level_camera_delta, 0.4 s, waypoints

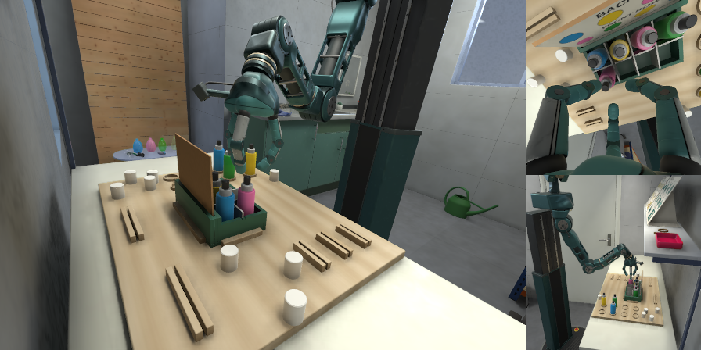R -20 146 449, -5 100 -5, 29 6 96, 43, tips 0 -29 152, 26 15 153, -26 15 153. Base. Camera 1158, 3 35 94, 100 -8 0

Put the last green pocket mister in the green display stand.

R461492645498538499501t500500500i500500500m499501500
